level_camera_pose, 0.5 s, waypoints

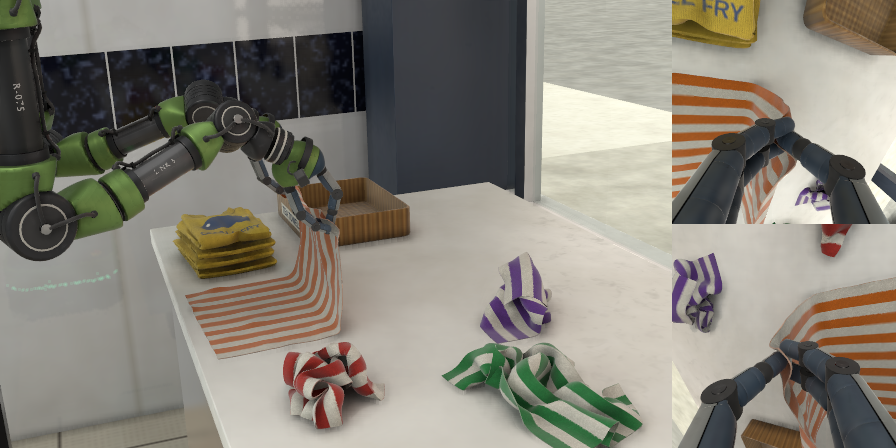R -41 444 1409, 36 93 10, -91 38 -18, 0, tips 0 -5 146, 12 5 148, -12 4 147. L -124 445 1658, 35 93 13, 83 -37 41, 0, tips 0 2 144, 12 1 146, -12 -3 148. Base. Camera 644, -2 30 95, 100 5 0
R490611602536593510409538482000t500500500i500500500m500500500 L469611665535593513583463541000t500500500i500500500m500500500 B500500500

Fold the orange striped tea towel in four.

R506611609528596509407529480000t500525485i500476488m500481490 L485611671527596509587471541000t500479486i500517490m500522488
